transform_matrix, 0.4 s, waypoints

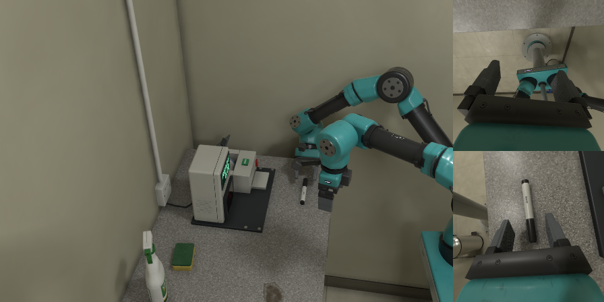R 572 -380 46, 10 74 -67, 99 -13 0, 58. L 528 51 360, 0 0 -100, -36 -93 0, 94. Camera 674 1150 1393, 10 -78 -62, -100 -8 -6
right matrix: 0.086 0.992 0.096 0.572 0.665 -0.129 0.736 -0.380 0.742 0.000 -0.670 0.046; gripper: 0.058
left matrix: 0.935 -0.356 0.000 0.528 -0.356 -0.935 0.000 0.051 0.000 0.000 -1.000 0.360; gripper: 0.094

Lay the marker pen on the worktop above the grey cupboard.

right matrix: 0.086 0.992 0.095 0.571 0.664 -0.128 0.736 -0.380 0.742 0.000 -0.670 0.124; gripper: 0.081
